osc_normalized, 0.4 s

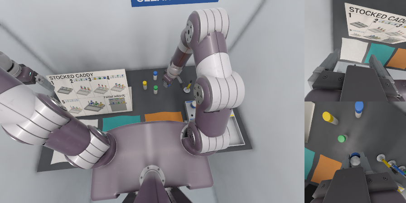R 430 -145 144, 11 9 -99, 63 -78 -1, 30. L 337 464 341, 0 0 -100, 0 -100 0, 94. Base. Head -6 66. Camera 2 -4 854, 40 -4 -91, -10 -100 0

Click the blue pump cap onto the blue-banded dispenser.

[-0.304, -0.421, 0.028, 0.002, -0.009, -0.277, 0.62, -0.001, -0.002, 0.001, 0.000, 0.000, 0.000, -1.00, 0.000, 0.000, 0.000, 0.000, 0.000]
